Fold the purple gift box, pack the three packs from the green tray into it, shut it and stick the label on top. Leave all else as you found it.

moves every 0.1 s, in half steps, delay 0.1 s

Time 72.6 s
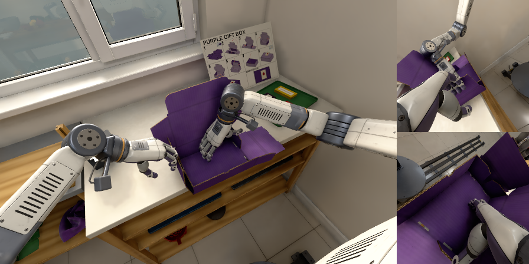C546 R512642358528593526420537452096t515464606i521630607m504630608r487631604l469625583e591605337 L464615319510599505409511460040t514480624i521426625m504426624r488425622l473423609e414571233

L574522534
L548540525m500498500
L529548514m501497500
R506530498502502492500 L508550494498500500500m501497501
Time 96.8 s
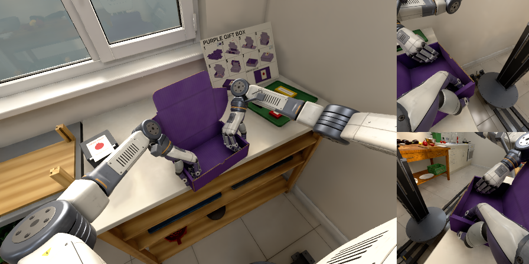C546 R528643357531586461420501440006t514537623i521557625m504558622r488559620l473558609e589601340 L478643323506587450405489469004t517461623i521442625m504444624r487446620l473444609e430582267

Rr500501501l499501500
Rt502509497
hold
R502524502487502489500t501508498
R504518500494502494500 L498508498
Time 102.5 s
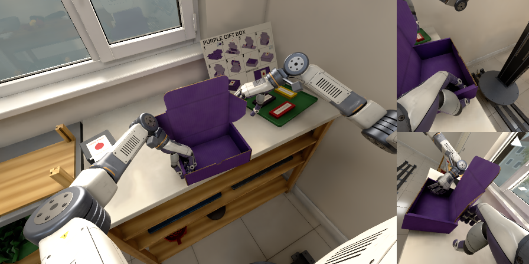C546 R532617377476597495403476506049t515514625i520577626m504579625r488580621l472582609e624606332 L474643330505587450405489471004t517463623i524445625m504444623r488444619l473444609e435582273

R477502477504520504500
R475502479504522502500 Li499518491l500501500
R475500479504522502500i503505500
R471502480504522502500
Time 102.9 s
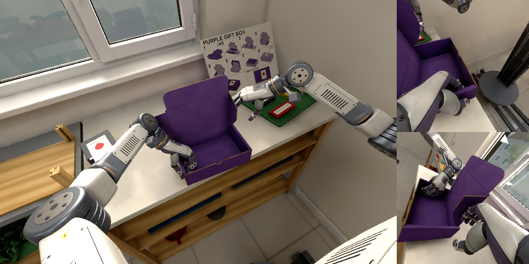C546 R529616373472596502406473520049t515514625i520578626m504579625r488580621l472582609e627609328 L474643330505587450405489471004t517463623i520445625m504444623r488444619l473445609e435582273

R467500484502524502500m500501500
R465500488502524500500i501503499
R465498492502524500500m500502500
R466498494502524500500m501503500
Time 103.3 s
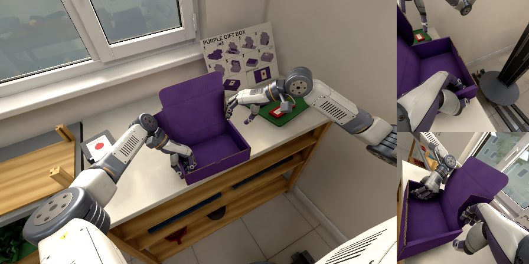C546 R524616369472596509411471535050t515514625i522581626m504577625r488580621l472582609e625612325 L474644330505587450405489471004t517464623i523445624m504444623r488445619l473445609e435582273

R466498498502522500500i499501500m501504500
R466500500502522500500
R468500502504520500500i499499501m501505501
R478500503502514500500i499498501
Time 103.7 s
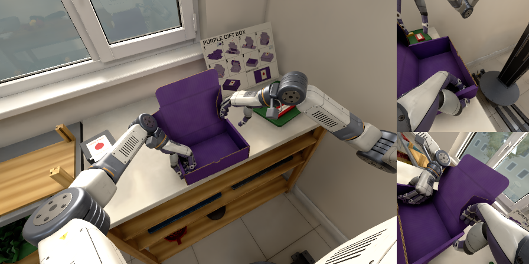C546 R519615368473595514418469548051t515514625i522582625m504577625r488580621l472582609e619616324 L474644330506587450405489470004t517464623i523445624m504444623r488445619l473445609e435582273

R490504507500504498500i499497500
R513506511498486498500m500505500
R533510518498468496500
R547508521496460498500
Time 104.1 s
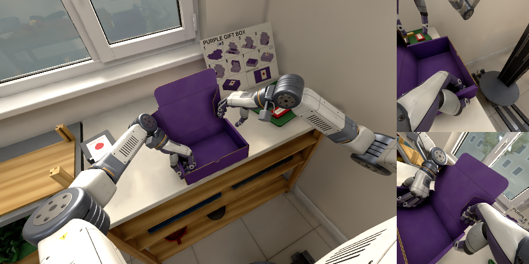C546 R517615368474595517420469552050t515514625i521580625m504579625r488580621l472582609e617617324 L473644330506587450405489470004t517464623i523445624m504444623r488446618l473445609e435582273

R552502527496462498500t500494500i500506500m500509500r500506500l501506500 Lt502472488i498514494m500504498r500499501
R555486545496478498500t500491500i500510500m500514500r500510500 Lt500490497i499505498m500501499r500499500
R560470567496496496500m500514499l501505500 Lt500501500i500499500m500499500l500499500
R572470572496514492500i500506500m500503500 Lt500503500i500497500m500496500r500496500l500496500
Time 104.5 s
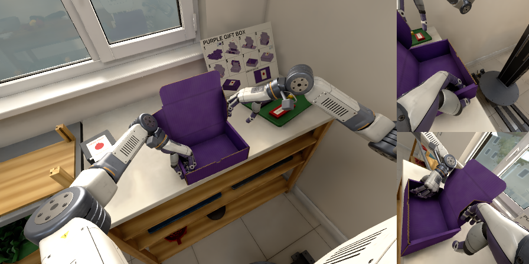C546 R526615371472596508410471532057t515512625i521582625m504585625r488583621l472585609e628609327 L474644330505586450405489470004t518464623i523445624m504445623r488446618l473445609e435582273

R582480561493522490500i500501500m500496500 L498514498500498498500t500504499i500495500m500494500r500494501l500496500
R575496544493522490500 L498508496502492494500t498517500i500482501m500484502r499482503l499481501
R562502531496518492500 L496500496503486490500t497521500i499479501m500481502r499472504l499470500
R549508521496516492500 L496494494505482488500t498516501m500484502r499471504l500470499
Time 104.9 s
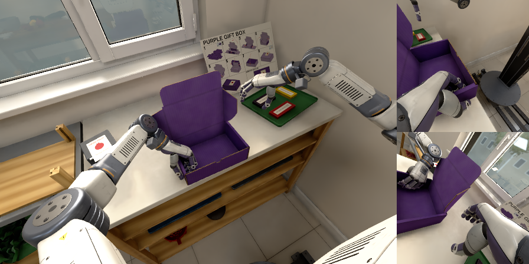C546 R543610384478597507412477542069t515505625i521589625m504590625r488590621l473588609e635603329 L474644330507587451406490469018t518471623i523438625m504437623r489444617l474441609e434583272

R551508521496516492500 L496484494505480488500r499476503l501479497e474496463
R562520534496520492500 L494452500506486492500t500501500i499498500r499478500l500497500
R575532550495526490500 L488414509506492496500i499499500r500494500l499505501
R580546560493528488500 L480396509510492499500m500499500r500506501
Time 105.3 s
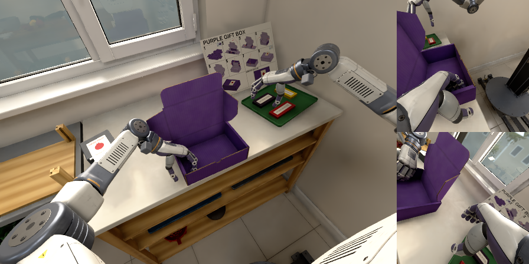C546 R554612389484598506417483553069t515505624i521589625m504589625r488590621l473588609e641600327 L473640330518588456409497458050t515486624i522421625m504421625r487412621l474411607e429581266

R578550564493530488500 L464402504514490503500r500511501l499504501
R574552566493530486500 L434430498516488503500r500509501e463458452
R572550566493528486500 L407458493516488503500r500504500
R572550566493528486500 L392478496516488503500
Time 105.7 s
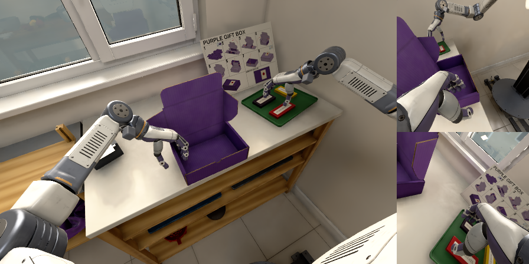C546 R568620399491599504427491567069t515505624i521589625m504589625r488590621l473588609e645599325 L468623332519591464412500453050t516486624i521421625m504421625r487417622l473418609e423573259

R568548562493528488500 L390484504518488503500
R544532540498518492500 L397490520518488503500
R521514517500508496500 L402492536518486505500
L419496559516488505500
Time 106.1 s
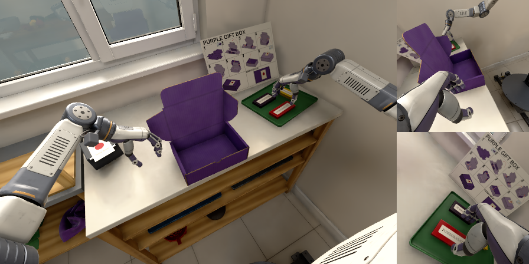C546 R582630411499600499440500580069t515505624i521589625m504589625r488590621l473588609e643598327 L448618332520595477416504446050t516486624i521421625m504421625r488420622l472418609e419571252

L434498578516488505500e526492561
L457500595514492503500e543490584
L480500597510494503500e554484597
L531502578
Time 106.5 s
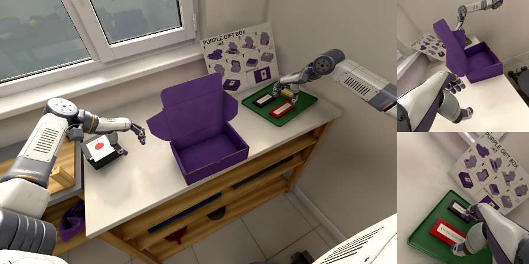C546 R584630412501600500441500581069t515505624i521589625m504589625r488590621l473588609e643598327 L431617347519598491421510440050t516486624i521421625m504421625r488420622l472418609e424570263

L569502552502498502500
L564502524
L531498508
R498500500 L504500502
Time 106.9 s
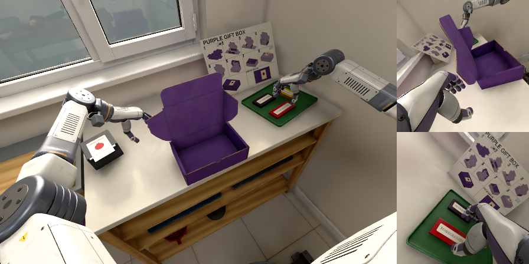C546 R584631413500600500441500581069t515505624i521589625m504589625r488590621l473588609e643598327 L439618359518598493422510439050t516486624i521421625m504421625r488420622l472418609e430570272

hold
hold
hold
hold
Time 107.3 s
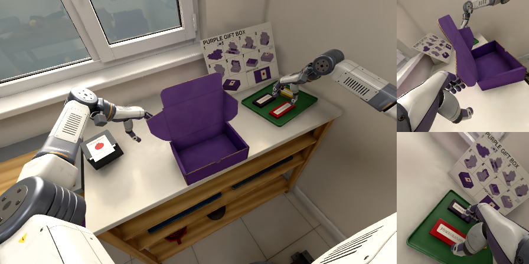C546 R584631412500600500441500581069t515505624i521589625m504589625r488590621l473588609e643598327 L440618359518598493422510438050t516486624i521421625m504421625r488420622l472418609e430570272

R500498498 L502498496
L504498496
hold
hold
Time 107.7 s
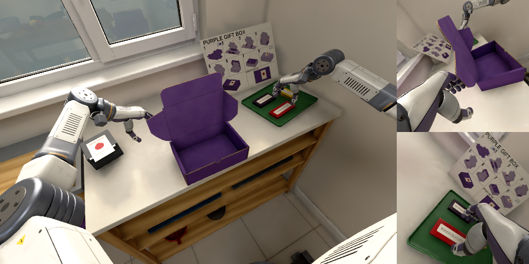C546 R584630412500600500441500581069t515505624i521589625m504589625r488590621l473588609e643598327 L441617359518598493422510439050t516486624i521421625m504421625r488420622l472418609e429570271

hold
R504526500500502500500
R506550500500504500500
R506566498
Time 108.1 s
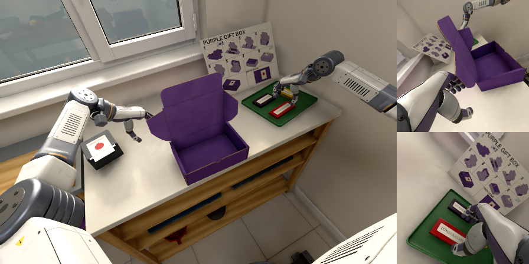C546 R584631412500600500442500581069t515505624i521589625m504589625r488590621l473588609e643598326 L441617359518598493422510439050t516486624i521421625m504421625r488420622l472418609e429570271

R506562500500502500500t500504500i500495500m500495500r500494500l500496500
R504550498500502500500l500494500
R502532498t500504500i500495500m500495500
R500516500t500504500i500495500m500495500r500495500l499495500
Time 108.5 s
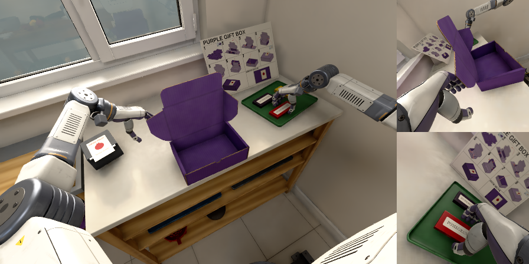C546 R585644412500600500443500582062t515508625i521584625m504585625r488584621l473583609e643602324 L441617359518598493422510438050t516486624i521421625m504421625r488420622l472418609e429570271

Rt500504500i500495500m500495500r500495500l499495500
R500502500t500504500i500495500m500495500r500495500l500494500
Rt500504500i500495500m500495500r500495500l500494500
Rt500504500i500495500m500495500r500495500l500494500
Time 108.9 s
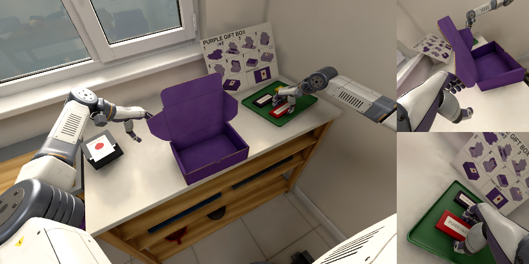C546 R585645412500600500443500582052t515512624i521579625m504580625r488579621l472577609e643603323 L441617359518598493422510438050t516486624i521421625m504421625r488420622l472418609e429570271

Rt500504500i500495500m500495500r500495500l500494500
Rt500499500i500495500m500495500r500495500l500495500
Ri500495500m499500500r500501500l500495500
Rt500505500i500499500r499500500l500502500
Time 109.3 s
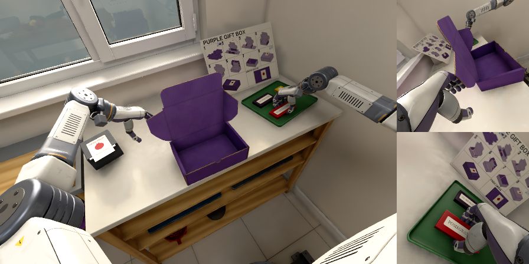C546 R585645412500600500443500582048t515512625i521575625m504575625r488574622l472570609e643603323 L441617359518598493422510438050t516486624i521421625m504421625r488420622l472418609e429570271

Rt500513499i500498500m500500499r500499500
Rt501518498i500495499m501497499
Ri500494499m501496499
R500500502t501516497i500491498m500494499l500499500
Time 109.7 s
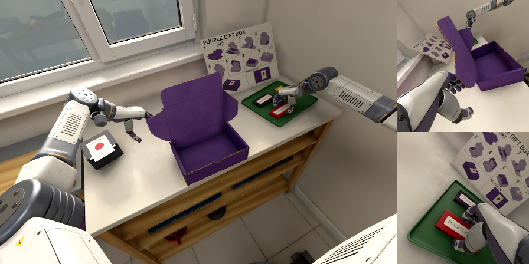C546 R585645412500600500443500582045t515515625i521576625m504576625r487576622l472572609e643603323 L441617359518598493422510439050t516486624i521421625m504421625r488420622l472418609e429570271

R500488500 L498500506
R500468500i500491499r500497499 L496498508502500502500
R498428498
R493400490 L498498502
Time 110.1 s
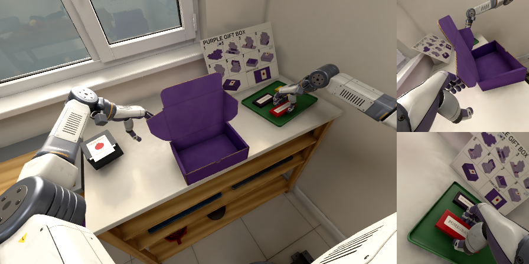C546 R585641412500600500443500582045t516515624i521575625m504575625r487575621l472571609e643602324 L441617360517598494422510439050t516486624i521421625m504421625r488420622l472418609e430570272

R476404461500504500500
R458432428500506500500
R444462405500508500500
R440476399500508500500t499516498r500498500
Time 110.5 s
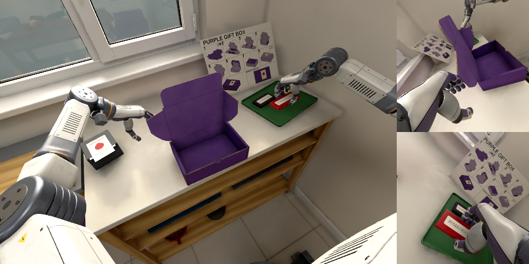C546 R579625402500600500446500584045t516515624i521575626m504575625r487575621l472571609e646598324 L441617360517598494422510439050t516486624i521421625m504421625r488420622l472418609e430570272

R438484395498508500500
R436486394498508500500
R436486396498508500500 L500500500
R436486398498508500500
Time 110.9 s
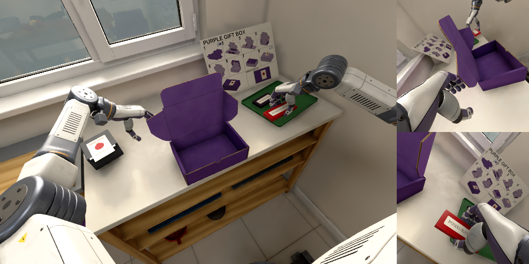C546 R567621382500600500451500587045t515515624i521575626m504575625r487575622l472571609e647601321 L441617360517598494422510439050t516486624i521421625m504421625r488420622l472418609e430570272

R430488400498508500500
R423490408500508500500
R407492421500508500500
R396494436500508500500
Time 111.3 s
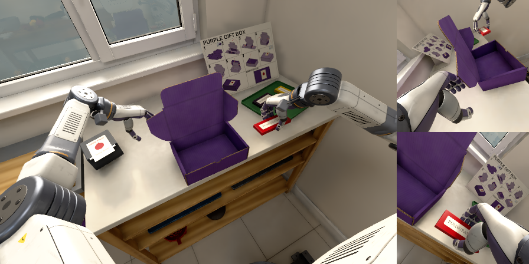C546 R552619363500600500456500590045t515515624i521575626m504575625r487575622l472571609e638607323 L441617360517598494422510439050t516486624i521421625m504421625r488420622l472418609e430570272

R389496444498506500500
R389498448498504500500
R387500450
R387500456
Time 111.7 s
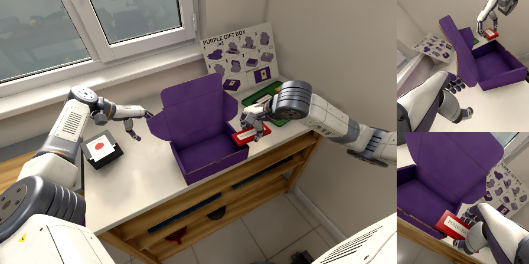C546 R531619352500600500460500592045t515515624i521575626m504575625r487575622l472571609e614614327 L441617360517598494422510439050t516486624i521421625m504421625r488420622l472418609e430570272

R384506477
R388518502
R407548525
R432576536
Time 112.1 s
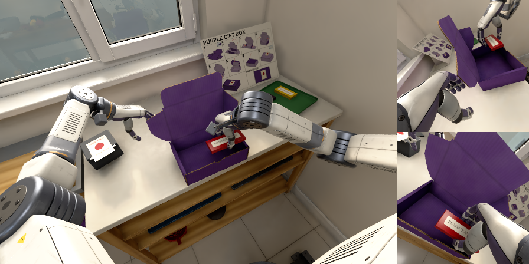C546 R508621349500600500460501592045t515515624i521575626m504575625r487575622l472571609e592615328 L440617360517598494422510439050t516486624i521421625m504421625r488420622l472418609e430570272

R464602530
R487610517e523526475
R500590504e527522478
R504556502
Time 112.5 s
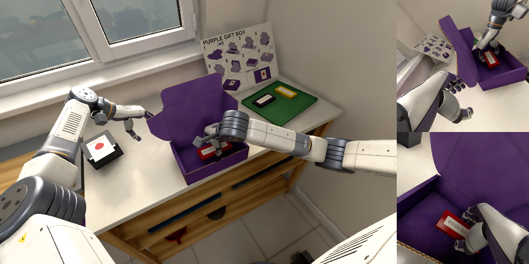C546 R501637354501600499460501592045t515515624i521575626m504575625r487575622l472571609e589618324 L441617360517598494422510439050t516486624i521421625m504421625r488420622l472418609e430570272

R502526500
R502512502t499512499i500494499m500497500
Rt500504500i500498500m500499500r500499500
Rt500499500i500501500m500501500r500501500l500501500
